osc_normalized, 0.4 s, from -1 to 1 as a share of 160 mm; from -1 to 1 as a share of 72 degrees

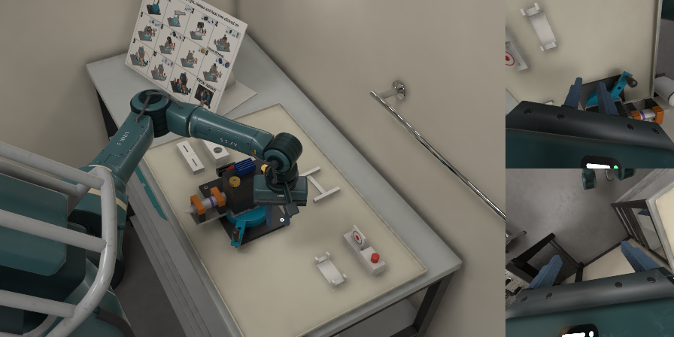R 371 -189 1167, 0 0 -100, 0 100 0, 110. L 412 379 967, -1 0 -100, -100 9 1, 29. Base. Camera 309 -386 1935, 4 69 -72, 100 -6 0

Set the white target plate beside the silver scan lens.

[0.000, 0.000, 0.000, 0.000, 0.000, 0.000, -1.00, 0.651, -0.010, -0.055, 0.003, -0.001, 0.245, 0.54, 0.000, 0.000, 0.000]
